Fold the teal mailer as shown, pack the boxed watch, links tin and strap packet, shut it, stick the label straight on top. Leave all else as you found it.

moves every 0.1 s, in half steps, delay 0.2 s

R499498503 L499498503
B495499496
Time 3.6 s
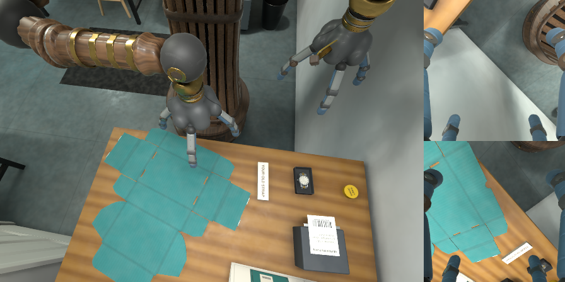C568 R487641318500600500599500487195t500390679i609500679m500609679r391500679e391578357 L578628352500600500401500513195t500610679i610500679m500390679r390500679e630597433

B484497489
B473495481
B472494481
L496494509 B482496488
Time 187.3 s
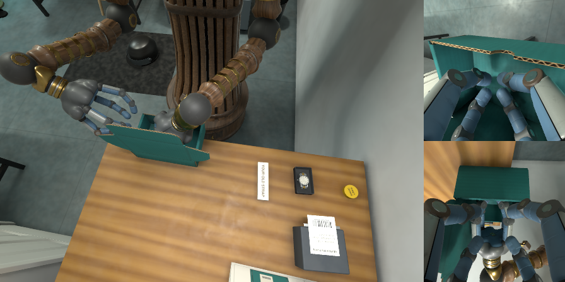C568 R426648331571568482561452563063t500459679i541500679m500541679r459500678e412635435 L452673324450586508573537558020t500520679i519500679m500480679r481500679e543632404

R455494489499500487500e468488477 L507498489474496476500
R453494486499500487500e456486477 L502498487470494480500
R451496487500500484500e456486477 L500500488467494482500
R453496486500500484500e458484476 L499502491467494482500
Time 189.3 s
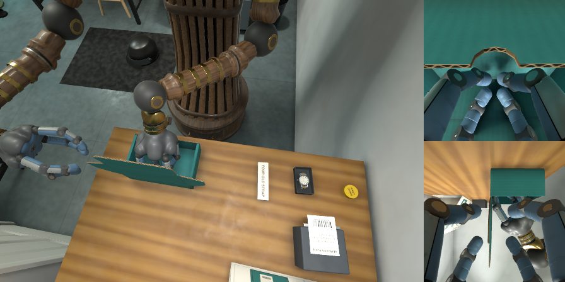C568 R397645297587546485545437564064t500458679i542500679m500542679r458500679e382611402 L453673293492587451581535548020t500520679i520500679m500480679r480500679e539627393

hold
R503500501
R504500500
L503498501
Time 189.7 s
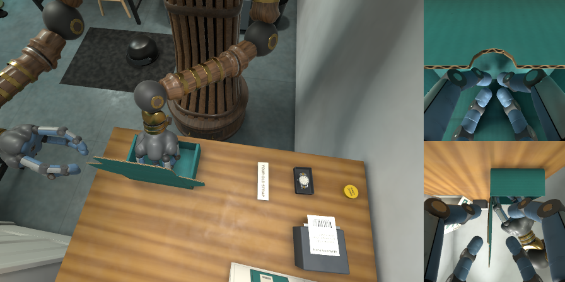C568 R397645297587547484545438564064t500458679i542500679m500542679r458500679e383611402 L453673293491586451581535547020t500520679i520500679m500480679r480500679e539627393

hold
hold
hold
R500498477 L512500509512502500500
R497498451 L521500516523504503500
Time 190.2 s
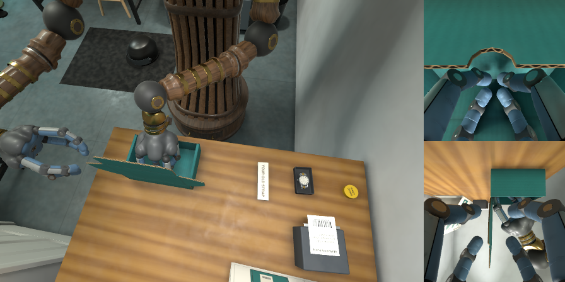C568 R397645297587547484545438564064t500458679i542500679m500542679r458500679e383611402 L453673293491586451581535547020t500520679i520500679m500480679r480500679e539627393

R495498440 L522498515525502504500
R496498442 L518500515522502501500
R501496446 L515500514519504501500
R530496460 L513506511516502500500
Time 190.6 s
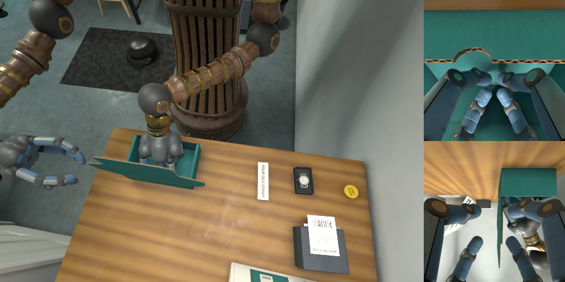C568 R396646288587546484545437564064t500458679i542500679m500542679r458500679e380602393 L456674295489592462581530550020t500520679i520500679m500480679r480500679e540626391

R563496473 L509516508512500500500
R574498485 L507522508
R563496493 L505520504
R537498500 L501518502
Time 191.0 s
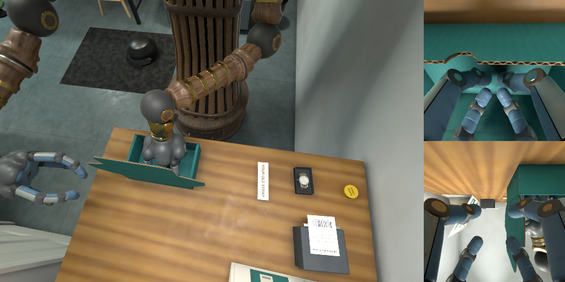C568 R402645278587547485545437564064t500458679i542500679m500542679r458500679e381593384 L458676298489596473582524552020t500520679i520500679m500480679r480500679e540625389

Lt500505503i501501501
R500500500 Lt500506503
Lt500507504i502502502
Lt500508504i503502502
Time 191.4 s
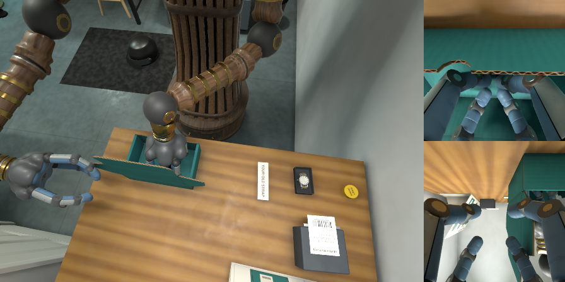C568 R411645277587547484545438564064t500458679i542500679m500542679r458500679e386596385 L459677298489596474582524552016t500516676i518499678m500480679r480500679e540625389

Lt500508505i503502502
R501496502 Lt500509505
R499496503 Lt500510505i504502502
hold
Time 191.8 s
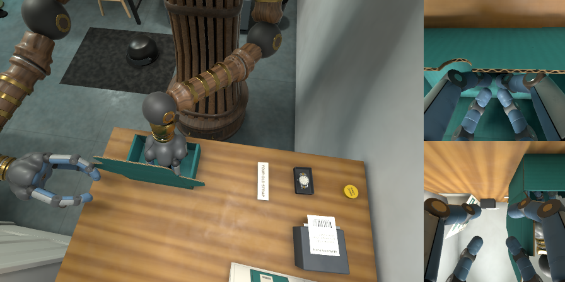C568 R410645277587547484545438564064t500458679i542500679m500542679r458500679e386596385 L459677298489596474582524552017t500516677i518499678m500480679r480500679e540625389

Lt500511505
Lt500511506i505502502
Lt500512506
R504498514 Lt500513506
R507498533 Lt500513506i505502502
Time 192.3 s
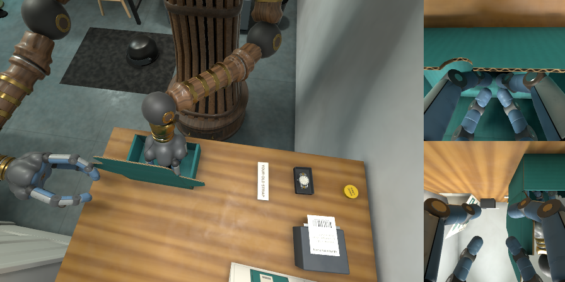C568 R410645277587547484545438564064t500458679i542500679m500542679r458500679e386596385 L459677298489596474582524552017t500517677i519500678m500480679r480500679e540625389

R512500549 Lt500514506
R515498554 Lt500514507i505501503
R521498552
R530498547m501501501 Lt500514507
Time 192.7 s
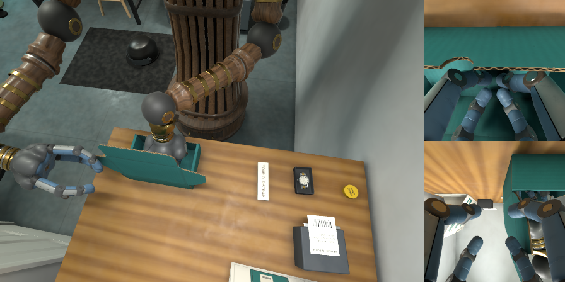C568 R411645285586547484546438564063t500458679i542500679m499541678r458500679e387605392 L458677298489596474582524552018t500518677i519501678m500480679r480500679e540625389

R541500534m502501501 Lt500515506i505500502
R550500519m502502501 Lt500515506
R558500508m502505502 Li506499502
R562502499m501508503 Lt500516507
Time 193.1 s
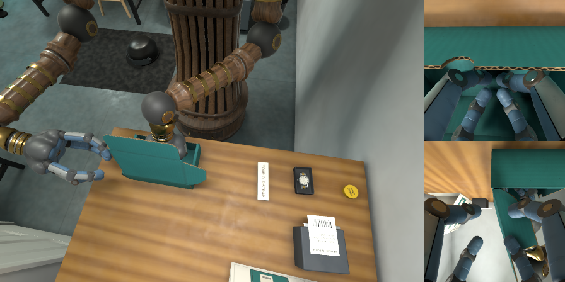C568 R417645293587547483546438564058t500458679i542500679m499536677r458500679e392615402 L458676298489596474582524552019t500518678i519501679m500480679r480500679e540625388

R554504494m500513505
R537504497m499519508
Rm498515505 Li503499501
Rm498510503
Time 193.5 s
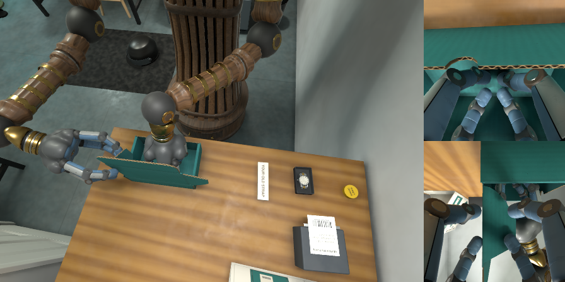C568 R427645293587547484545438564060t500458679i542500679m502538678r458500679e396618404 L459676298489596473582524552020t500520678i522500679m500480679r480500679e540625388

Rm498506501 Li502500501
R502498499t500506500i495500500m498491499
R504498495t500512500i489500500m498483498
R508498493t500512500i488500500m499482498 Li501500501
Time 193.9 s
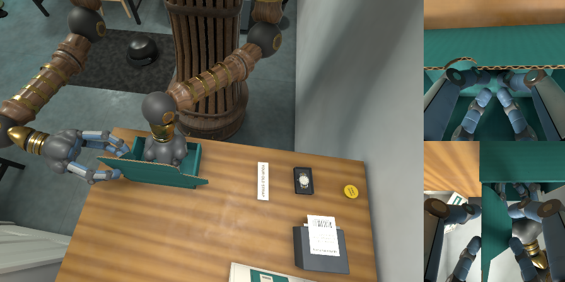C568 R428645293587547484545438564071t500458679i542500679m501549681r458500679e397618404 L459676298489596474582524552020t500519678i522500679m500480679r480500679e540625388

R508500493t500506500i489500500m499485498 Lt500514507
R509500492t500504497i495500497m499492496r508500497
R512500493r509500497 Li500500501
R513498495 Lt500514506
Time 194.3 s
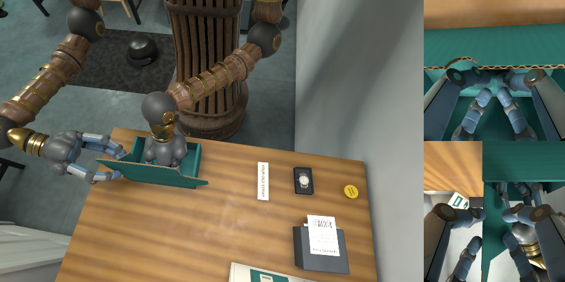C568 R428645292587547484545438564043t500468679i529500678m501531679r459500678e397617403 L459676298490596474582523552020t500519679i522500680m500480679r480500679e540624388

R513498495r503500500 L499522505
R511500496t500503499r500501500
Rt500504499i499500500m498498500r503500500 Li500500499
Rt500505499i497500499m498497499r504500499
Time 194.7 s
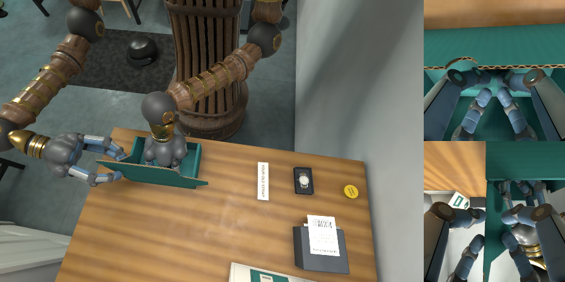C568 R430645290587547484546438564040t500469677i529500676m502529676r465500677e397617402 L459676298489596474582523552019t500519679i521500680m500480679r480500679e540624388

Rt500505498i496500498m498496498r506500498 Lt500514505i499500499
Rt500506498i495500498m498494498r506500498
Rt500507498i495500499m498493498r506500498
Rt500507498i495500499m498493498r505500498
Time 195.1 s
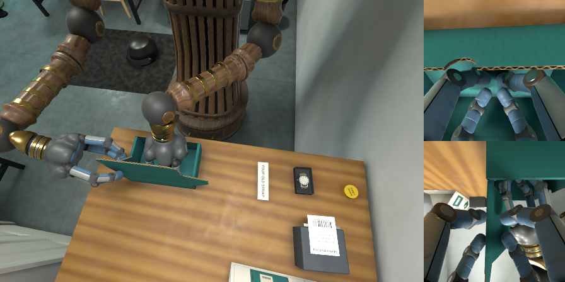C568 R430645290587547484545438564037t500471677i526500675m502527675r469500676e397616402 L459676298490596474582523552019t500519678i520500679m500480679r480500679e540625388

R501498502t500505498i497500499m498495498
R499498505t500499499i504500501m498502500r498500501 Lt500514507
R497498506t500493501i512500504m498510503r493500504 Li500501500
R495498507t500491502i515500505m498513504r491500504
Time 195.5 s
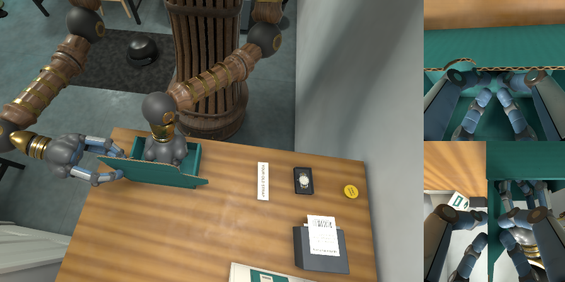C568 R430645290587547484545438564030t500474677i521500674m502523675r474500674e397616402 L459677298489596474582523552019t500519677i520500679m500480679r480500679e540625388

R495500507t500491502i511500504m498513505r493500503
R497500506t500494502m498510504
R490500506t500498501m498507503
R472500507t500501500 Li500499500
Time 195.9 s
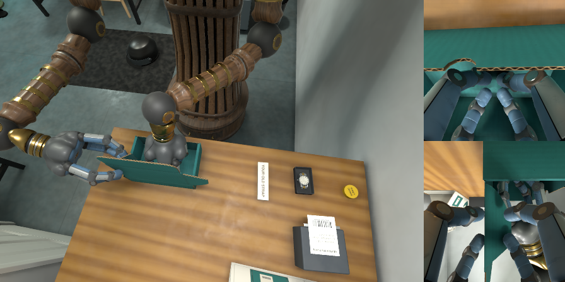C568 R429645292587547484545438564052t500464679i535500678m501535678r465500678e397617403 L459676298489596473582524552019t500519678i520501679m500480679r480500679e540625388

R455498510m498502500
R444498512m498500499
R441500514m498499499r500501500
R440500512m500497499
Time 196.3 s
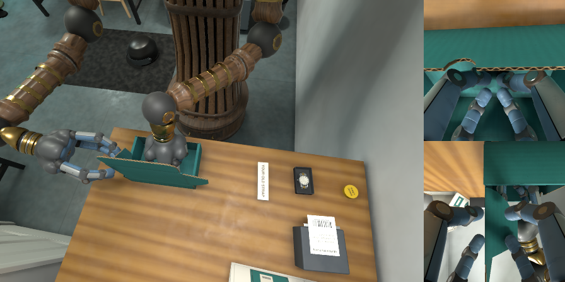C568 R420645294587547484545438564057t500464679i536500679m499540680r464500679e394616404 L459676298489596474582523552019t500519678i520500679m500480679r480500679e540625388

R452498509m501497499
R477498504
Rm501498500
hold
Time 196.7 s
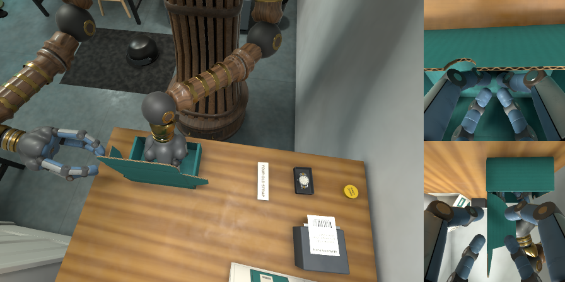C568 R410645295587547484545438564054t500464679i536500679m499538679r464500679e390615403 L459676298490596474582523552019t500519678i520500679m500480679r480500679e540625388

Lt500515507
hold
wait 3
R524500493500498500500t500495500i505500500m500505500r495500500
R549500485500496500500t500494500i506500500m500506500r494500500
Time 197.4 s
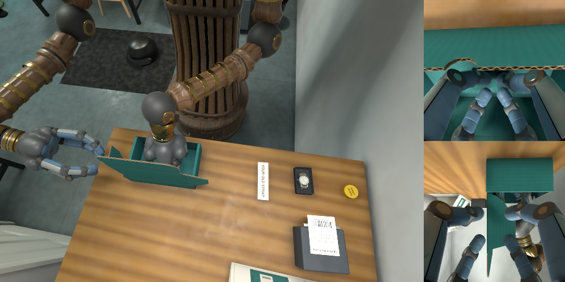C568 R410645296587547484545438564053t500464679i536500679m500536679r464500679e389615403 L459676298490596474582523552019t500519678i520500679m500480679r480500679e540625388

R561500485500496500500
R559500486500496500500
R561500490
R556498493
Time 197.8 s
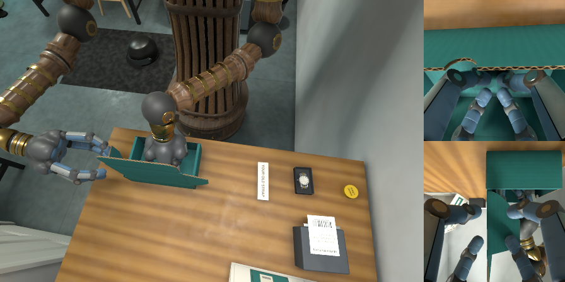C568 R419645293587547486544438565063t500458679i541500679m500541679r459500679e392614401 L459676298490596474582523552019t500519678i520500679m500480679r480500679e540625388

R536500498
Rm499502500
hold
R500498500m499502500
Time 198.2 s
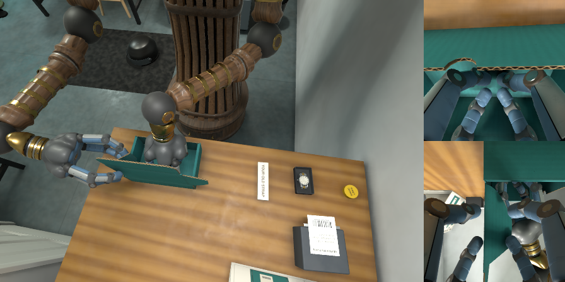C568 R429645291587547487543438565063t500458679i542500679m501541679r458500679e396615401 L459676298490596474582523552019t500519678i520500679m500480679r480500679e540625388

hold
hold
R503498498t500506500i494500500m499495500r505500500
R506498494t500512500i489500500m499489500r511500500
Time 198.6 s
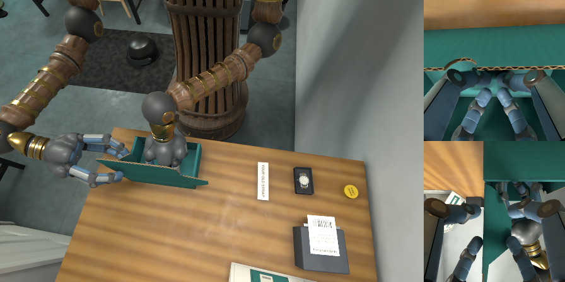C568 R429645291587547487543438565065t500458679i542500679m501542678r458500679e397615401 L459676298490596474582523552019t500519678i520500679m500480679r480500679e540625388

R507500492t500512500i488500500m499489500r512500500
R507502492t500513500i487500500m499488500r505500500
R507500492t500499500i487500500m499487500r497500500
R507500492i487500500m499487500
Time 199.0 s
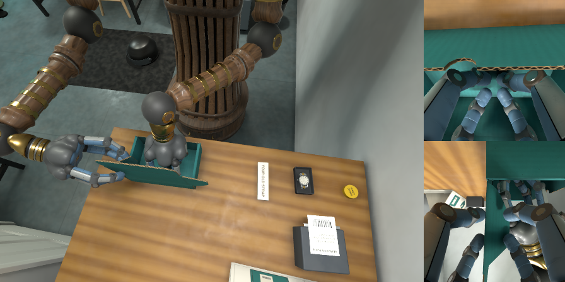C568 R430645290588547487543438565046t500469679i532500679m501534679r467500679e397615400 L459676298489596474582523552019t500519678i520500679m500480679r480500679e540625388

R507500492t500495499i494500499m499486499r495500500
R507500492i494500500m499492499
Rt500505498i493500497m499492496r507500498
R502498499t500507498i492500496m499493495r510500497
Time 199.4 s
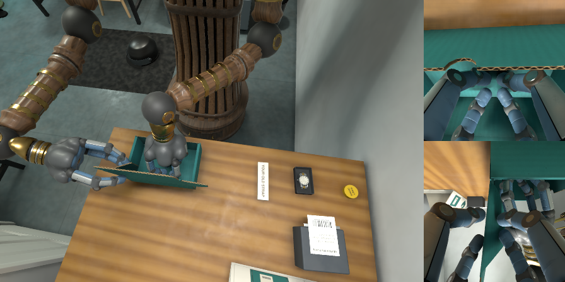C568 R432645288588547487543438565035t500467679i519500679m501522680r462500679e397613398 L459676298489596473582523552019t500519678i520500679m500480679r480500679e540625388

hold
Rt500504499i496500497m499494497r508500497
Rt500503498i496500497m499495497r506500497
Rt500503498i495500497m499494497r506500497
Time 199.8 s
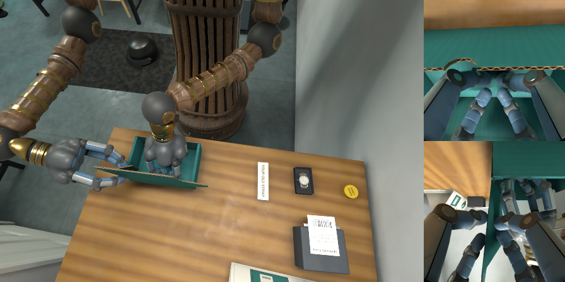C568 R432645288587547487543438565024t500473677i513500676m501516677r469500677e397613398 L459676298489596474582523552019t500519678i520500679m500480679r480500679e540625388

Rt500505498i493500497m499493496r507501497
Ri493500497m499493497r507501498
Rt500505498i492500496m500492496r507501497
Rt500505498i491500495m500491495r507501497
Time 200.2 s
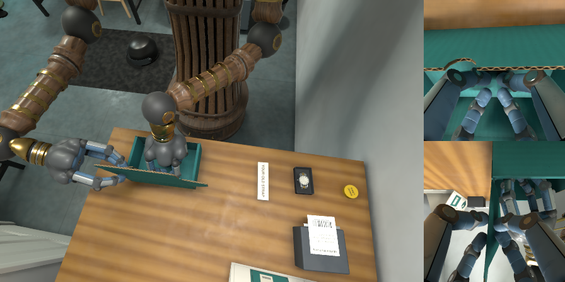C568 R432645288587547487543438565018t500476676i511500675m500513675r473499675e397613398 L459676298489596474582523552019t500519678i520500679m500480679r480500679e540625388

Rt500506498i490500495m500490495r507501497
R498498501t500506498i489500494m501490494r507501497
Rt500506497i488501493m501489494r508501497
Rt500507497i487501492m501487493r509501497
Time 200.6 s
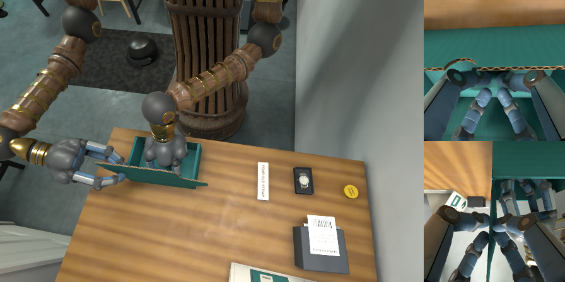C568 R432645287587547487543438565012t500479675i509499675m499511674r477499674e397613398 L459676298489596474582523552019t500519678i520500679m500480679r480500679e540625388

Rt500508496i485501491m501486492r510501496
Rt500509496i484501490m501485491r510501495
R498498504t500504498i492500496m501493496r505501498
R495498507t500499500i500500499m500500499r499500500
R494498513i501500500m500501500r498501500 Lt500516507
R492498514t500498500i502500500m500501500r497501500
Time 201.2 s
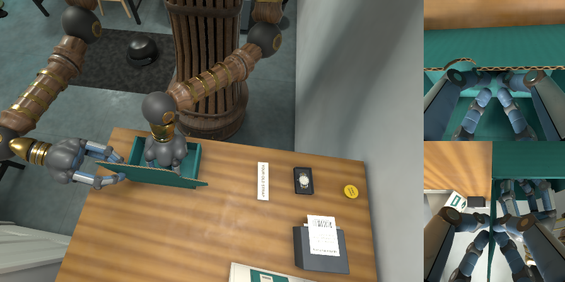C568 R432645288587547487543438565012t500480676i509499676m499511675r479499675e397613398 L459676298489596474582523552019t500519678i520500679m500480679r480500679e540625388

R482500513t500498499i502500499m500501499r497501499
R465500511t500498499i502500499m499501499r497500500
R450500510t500490500i515500501m499515500r488501502
R443500510t500485502i524500503m500526501r480501503
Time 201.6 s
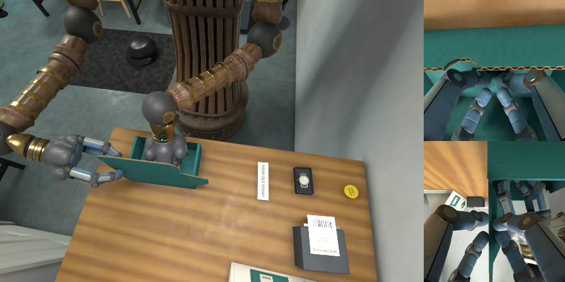C568 R429645290587547487543438565020t500475676i511499675m500514676r475499675e396614400 L459676298489596474582524552019t500519678i520500679m500480679r480500679e540625388

R440500512t500488503i523500504m501523503r483501504
R442498511t500496502m501513503r492500502
R457498509t500500501r501500501
R481500504i503501500r504500500
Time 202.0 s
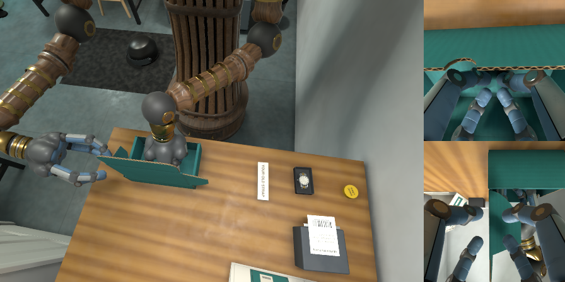C568 R416645293588547487543438565055t500462678i533499678m500536677r458500678e391613400 L459676298489596474582523552019t500519678i520500679m500480679r480500679e540625388

Rr505500500
Rr503500500
hold
hold
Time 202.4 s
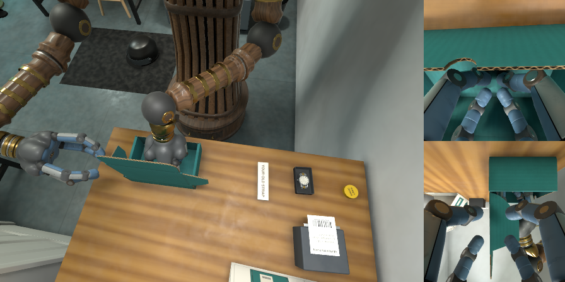C568 R412645293588547487543438565056t500462679i537500679m500538679r461500679e389612399 L459676298490596474582523552019t500519678i520500679m500480679r480500679e540625388

R487500526t500502500i498500500m500498500r502500500 L499498503501498502500t500519506i503500500m500497500r497500500
R475500552501500502500t500508500i492500500m500492500r507500500 L502472503504494502500t500525505i508500500m500492500r492500500
R475500572501500506500t500512500i489500500m500488500r511500500 L507444512504494502500t500530503i514500500m500486500r486500500e506490483
R488496583501500513500t500512500i489500500m500488500r511500500 L511422523506496503500t500517498i517500500m500483500r483500500
R516498579503498521500t500512500i488500500m500488500r512500500 L516408532511500503500t500503496i516500500m500484500r484500500
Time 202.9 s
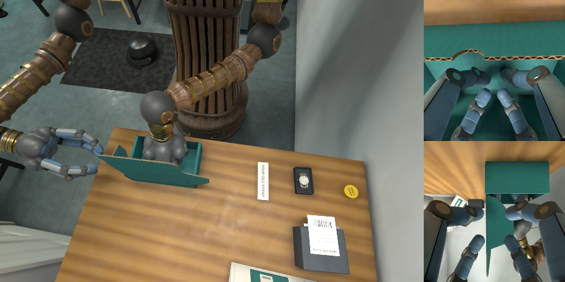C568 R409645298587547487544438565052t500465679i536500679m500536679r464500679e389615404 L458674298490596475581523554036t500534683i522500679m500478679r478500679e540624387

R538500566505498529500i488500500m500488500r512500500 L518406536511506503500t500494496
R552502553507498533500t500505500i495500500m500494500r505500500 L523430528506518506500t500493498
R553504548507500533500t500503500i495500500m500495500r506500500 L527460519500530507500
R551504544508504530500t500505497i493500496m500493496r507500496 L529482513495534507500
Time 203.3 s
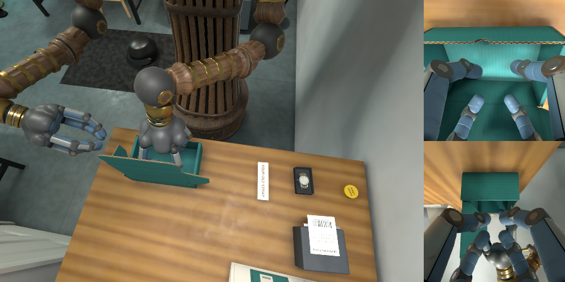C568 R410646314578561487553444564023t500480679i522500679m500522679r477500679e394625417 L461655304487597481581521555067t500546680i540500678m500460678r460500679e542622385

R548502539511510526500t500502500i497500500m500498500r502500500 L527492510492536507500
R540500530512516521500r501500500 L526494508491536508500
R533500518513522515500 L526496508491534508500
R527502510515528510500 L525496507492534507500
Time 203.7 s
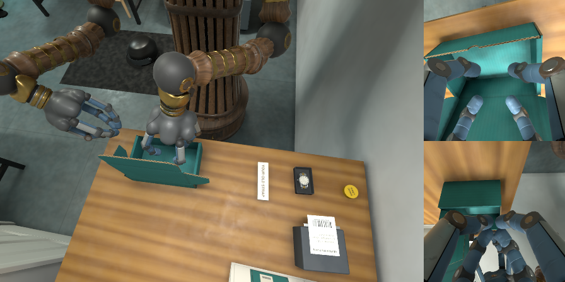C568 R420647324562578489568455558011t500484677i515500677m500515677r484500677e401631426 L466650307478596482590527533065t500542679i542500678m500458679r458500679e548625389

R524502505513528506500 L525496507492536507500
R519500501512528505500 L525496507491536508500e529502513
R516500500514530504500 L526496508491534508500
R516500500514532504500 L526494508493534508500
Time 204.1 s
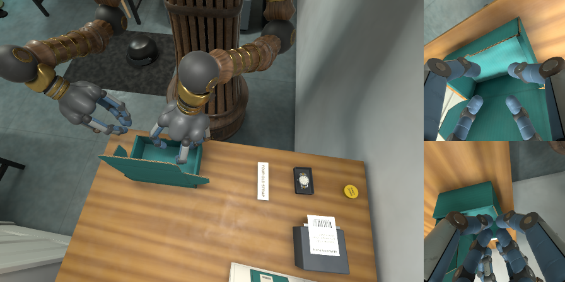C568 R426648326552584486582456538014t500483679i517500679m500517679r483500679e406633429 L471649309467593483594534506065t500542679i542500678m500458679r458500679e553627395

R516500500512530505500 L523496508493536508500
R515500498511530503500 L525496507492536507500
R515500498511530503500 L525496507492534507500
R515500498512530505500 L525496507491534508500
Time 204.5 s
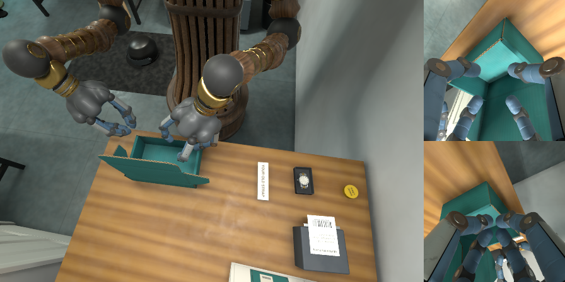C568 R429648325545588483589457514014t500483679i517500679m500517679r483500679e408633430 L476648310458590487589539478065t500542679i542500678m500458679r458500679e558628399

R515500498514530504500 L525496507491536508500
R515500498513530502500 L525496507492536507500
R515500498511530503500 L525494507492534507500
R515500498512530505500 L527494503492534509500
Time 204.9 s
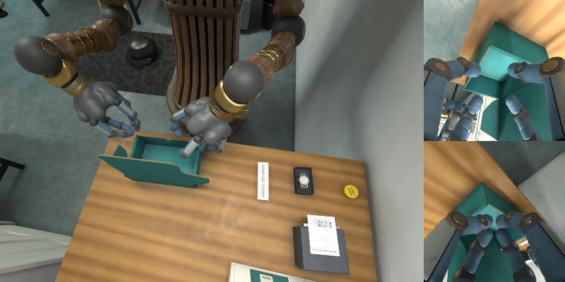C568 R432648325539590482590459488014t500484679i517500679m500517679r483500679e410633430 L482647312450586494578542453065t500542679i542500678m500458679r458500679e563628400

R515498498512530505500 L529494497491534512500
R515498498511530503500 L535494489493532516500
R515500498511530503500 L541496479496528521500
R515500498514530504500 L548496459498520529500
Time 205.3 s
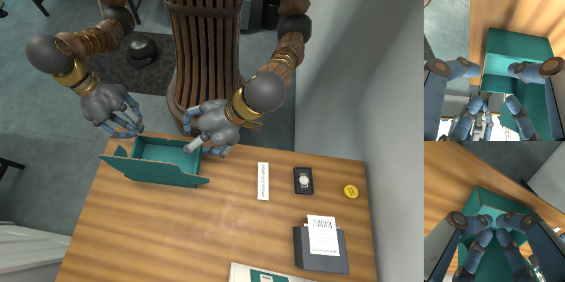C568 R435649324532593482586464464014t500484679i516500679m500517679r483500679e412633428 L487646312443582502559542431065t500542679i542500678m500458679r458500679e567626399

R515500498514530504500 L553498444501510534500
R515500498512530505500 L557496435502502536500
R515500498511530503500 L554496434505498536500
R513498499511530503500 L550496439506498534500
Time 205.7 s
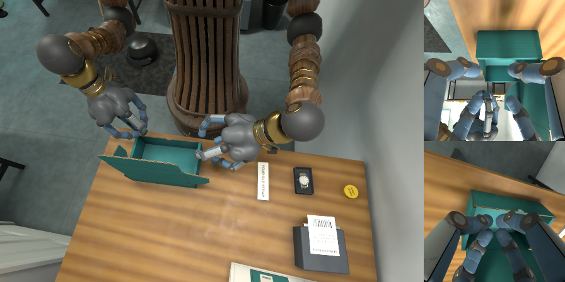C568 R439649323526595485576470442014t500484679i517500679m500517679r483500679e414632425 L497645303429569511538551423065t500542679i542500678m500458679r458500679e573622394

R516500495509530504500e489490477 L542498445503498529500
R528502481499520510500e490490478 L523498456500498516500
R539504464487508517500 L505498469
R551506448480502521500 L496498472
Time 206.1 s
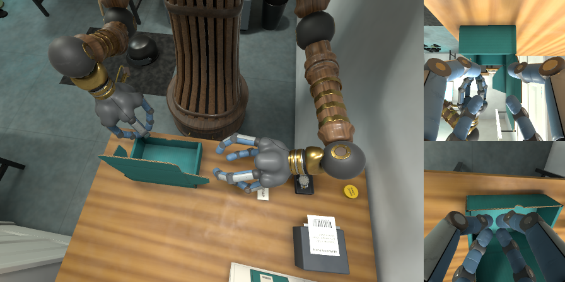C568 R442649322519597487560478423014t500484679i516500679m500517679r483500679e415631422 L508644289413548513523562425065t500542679i542500678m500458679r458500679e576615385

R550514439478502522500 L495498468
R529530430484502516500 L494498462
R504548431 L494498457e493456448
R493558453 L491498457e489454446
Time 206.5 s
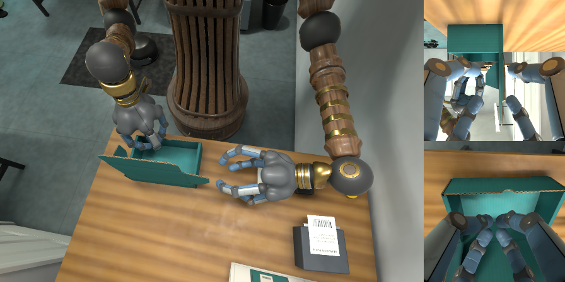C568 R452651310504597475560478423014t500484679i516500679m500517679r483500679e418628417 L509644282412546513522562425065t500542679i542500678m500458679r458500679e575610378

R493564481 L489498458e482454446
R496566498 L486496460
R498564504 L487496461
R499556505 L488496463
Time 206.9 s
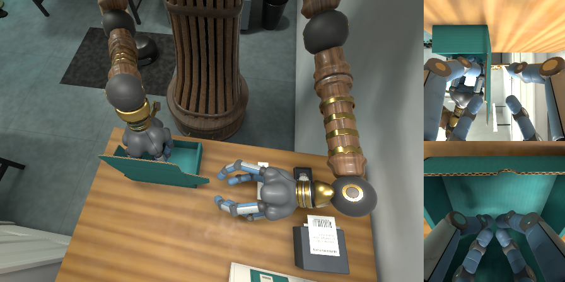C568 R452664299501596473560478423014t500484679i516500679m500517679r483500679e418626413 L507644271412546513522563425065t500542679i542500678m500458679r458500679e573601367

R499544503 L489498465
R498534501 L487498470
R498528504 L488498479
R498526504t500496502i502499501 L493498488
